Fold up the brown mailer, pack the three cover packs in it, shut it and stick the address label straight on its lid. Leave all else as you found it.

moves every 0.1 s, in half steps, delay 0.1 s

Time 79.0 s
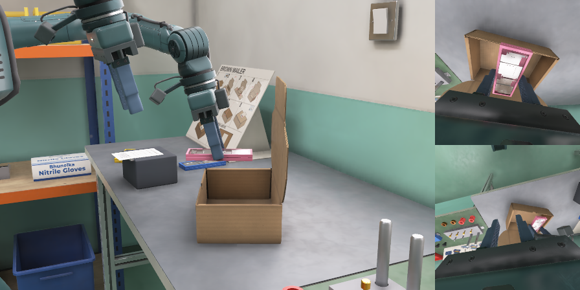C513 R469530427524596510461500592036e471471348 L501558472525597499503500600049e436494525

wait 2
R500498500
L502498501
R502498501
hold
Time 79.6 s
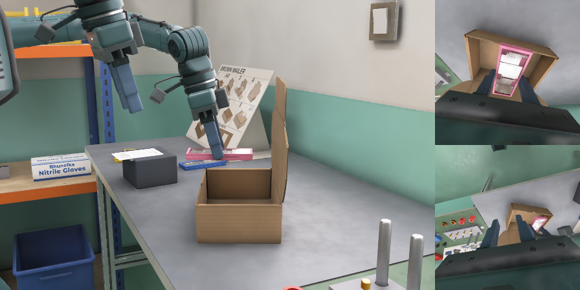C513 R469530427524596511461500592036e471471348 L501558472525597499503500600049e436494525

R500500500
hold
L512510502e505502491
L534530505e512518479
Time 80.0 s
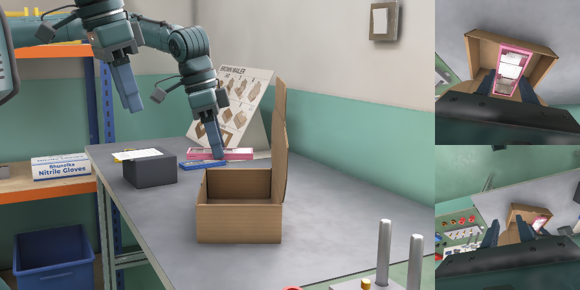C513 R469530427524596511461500592036e471471348 L502558472525597499503500600049e436494525

L543550505e516534472
L534562505e514542476
L521566503499498497500e510536483
L511572501
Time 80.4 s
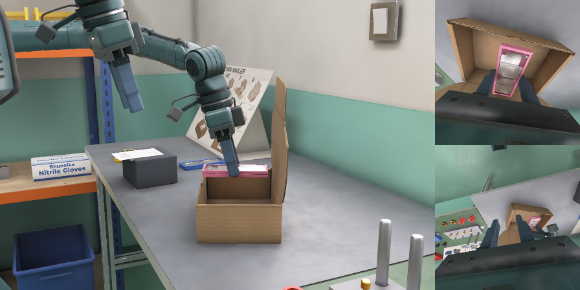C513 R469530427524596510461500592036e471471348 L509569473525597499503500600049e439499520

L504572500
L502574501
L503564499
L504548497
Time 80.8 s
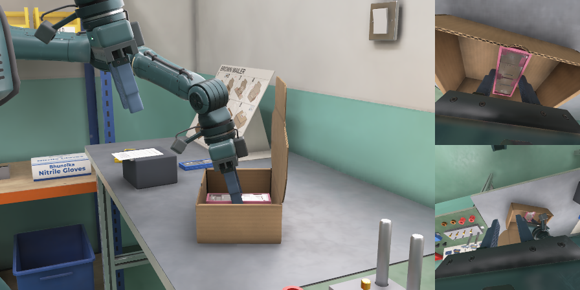C513 R469530427524596511461500592036e471471348 L510585474526597499502500600049e439508517

L503528499
hold
L500502500500500500519
hold
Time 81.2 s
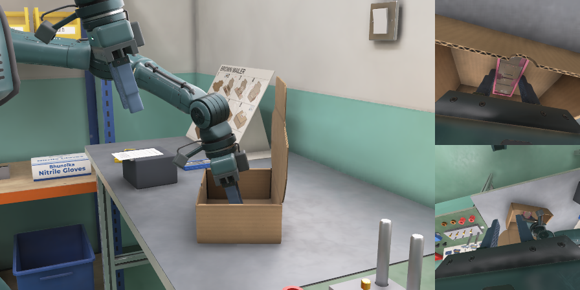C513 R469530427524596511461500592036e471471348 L511590473526597499502500600049e440513515

hold
hold
hold
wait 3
L497470501
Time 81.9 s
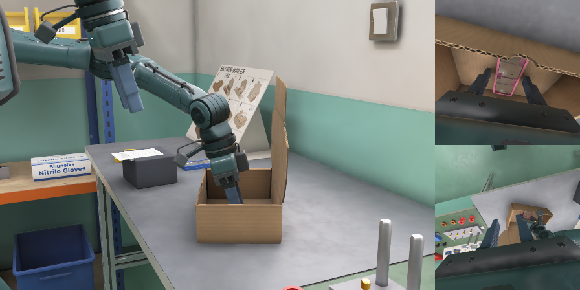C513 R469530427524596511461500592036e471471348 L511590473526597499502500600068e440513515

L493438501e499456518
L493422501
L493424501
L493426501
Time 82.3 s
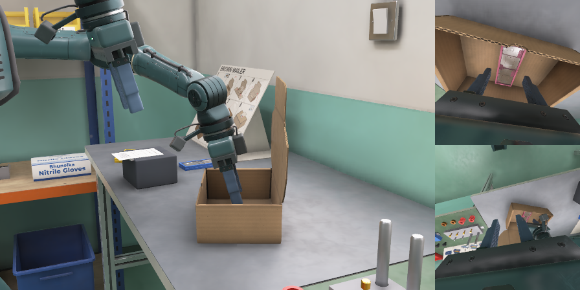C513 R469530427524596511461500592036e471471348 L510579473526597499502500600068e439506518

L489430508499498502500
L469454547495478504500e478468547
L451480592491456509503e459476578
L441494614487446511500e445484591
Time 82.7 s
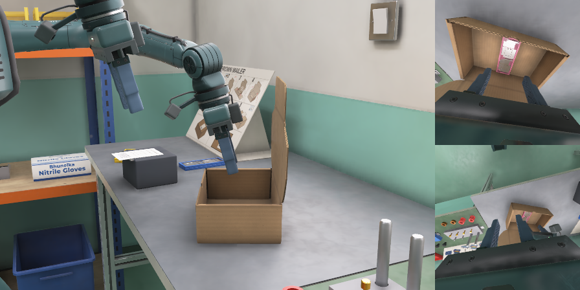C513 R469530427524596511461500592036e471472348 L506566477525597500496501600068e437498524

L438496616487444511500e436492590
L437496614489444512500e431492583
L439496615491444511500e430492573
L439496615491442511500e430494564
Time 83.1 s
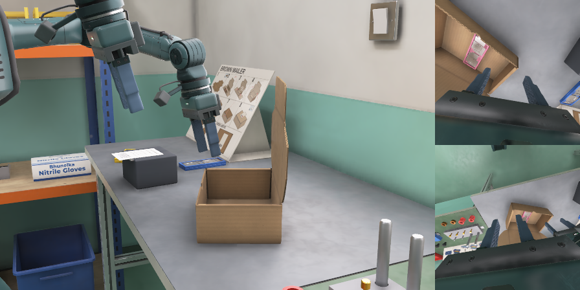C513 R469530427524596511461500592036e471471348 L494564501518598499457509590071e424495543

L437496614491442511500e429494557
L437498614494444510500
L435502613496444511503
L433506612496444511500
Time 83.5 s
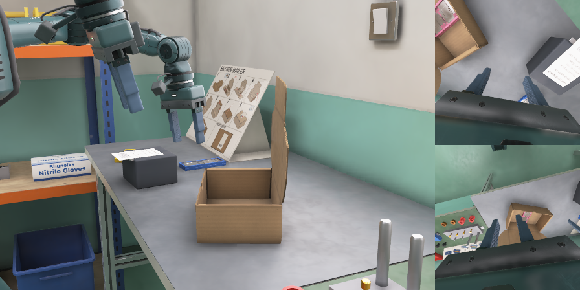C513 R469530427524596511461500592036e471472348 L480563526511599500423509563071e408494557

L432512611496444511500e429504534
L429518607499444511500e433500527
L429518607500446509500
L429520607501462507500
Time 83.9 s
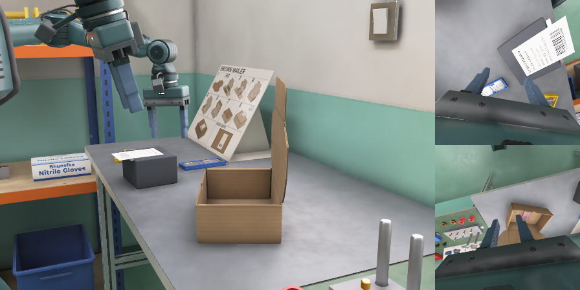C513 R469530427524596511461500592036e471472348 L466566549503600500403503526074e393495564

L429520607500482504500
L427520606501494503503
L427520606e438508509
L427520606e449506506
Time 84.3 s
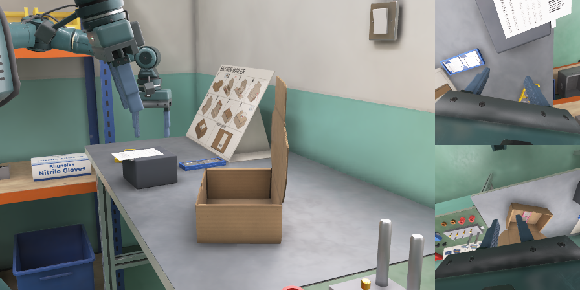C513 R469530427524596511461500592036e471472348 L451570572500600499400500508074e378499568

L429520607e457508504
L427520606e462510502
L434518598
L459512562
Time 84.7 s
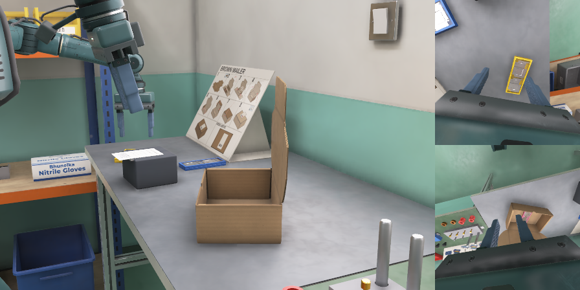C513 R469530427524596511461500592036e471471348 L435574594500600499400500508077e368500569

hold
hold
L501498498
L500502500
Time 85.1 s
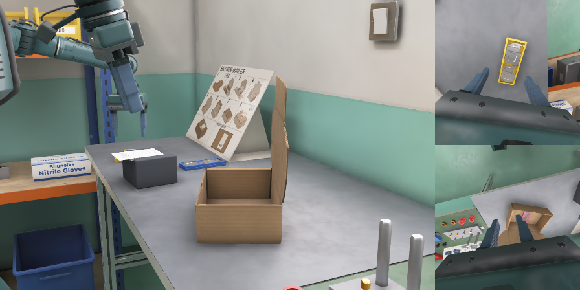C513 R469530427524596511461500592036e471471348 L430576602500600499400500508077e367501569

L495520497
L490538492500498500500
L489548491
L492550493500498500500
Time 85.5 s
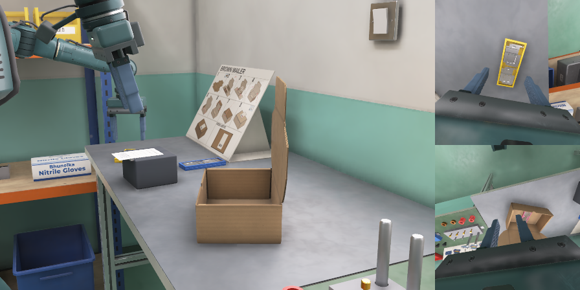C513 R469530427524596511461500592036e471471348 L429580602500600500400500507077e366502569

L497550496
L499546497
L501530498
L500510500
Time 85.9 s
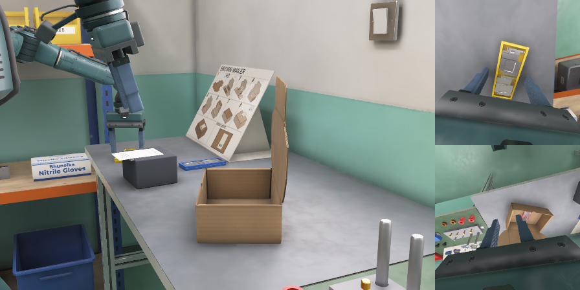C513 R469530427524596511461500592036e471471348 L428590601500600500400500506077e368505569

hold
L500498500501500498460
L500500500500500500460
L500500500500500500460
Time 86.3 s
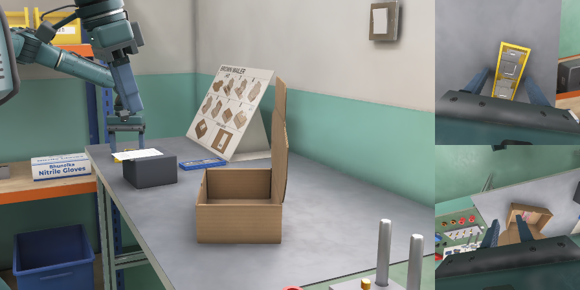C513 R469530427524596511461500592036e471471348 L428591601500600500400500506075e368506569

L500500500
hold
hold
hold
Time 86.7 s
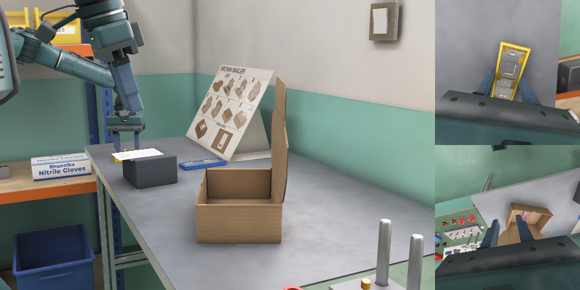C513 R469530427524596511461500592036e471471348 L428591601500600500400500506049e368506569

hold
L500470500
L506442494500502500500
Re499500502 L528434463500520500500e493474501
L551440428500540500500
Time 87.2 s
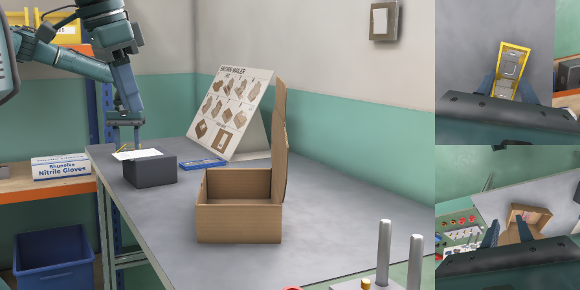C513 R469530427524596510461500592036e471471348 L429585600501600500400501507049e366504569

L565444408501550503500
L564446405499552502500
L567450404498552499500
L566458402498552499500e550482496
